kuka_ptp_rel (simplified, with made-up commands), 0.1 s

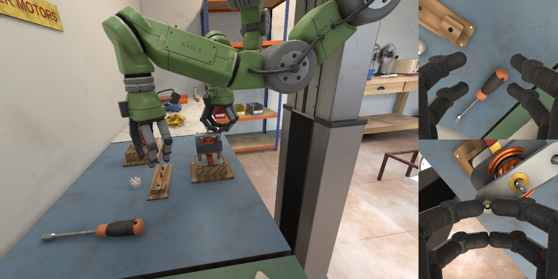R joints -54 -57 72 90 131 134 -143, 220 -3 962, 0 0 -100, 85 -53 0, 6, tips 18 -11 130, 18 11 129, -18 7 128, -18 -7 128. L joints -4 -34 70 75 57 -144 4, 411 174 981, 0 0 -100, -54 84 0, 45, tips 18 30 146, 18 -31 147, -18 -30 146, -18 30 147. Torso joints 826. Base. Camera 311 593 1174, -8 -93 -37, -99 11 -6

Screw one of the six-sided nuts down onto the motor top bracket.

R: PTP_REL {A1 -0.78, A2 1.83, A3 -2.25, A4 1.36, A5 -1.06, A6 1.66, A7 12.08}
R: GRIP(0.0)
L: GRIP(44.5)
